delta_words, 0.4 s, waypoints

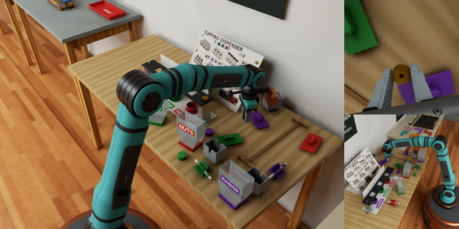R 304 932 1081, 0 100 -1, -13 1 99, 27. Base. Camera 1000, -2 64 77, 100 4 0

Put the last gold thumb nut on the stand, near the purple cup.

R left 86 up 99 away 79 ccw 26 close 27 B500500500
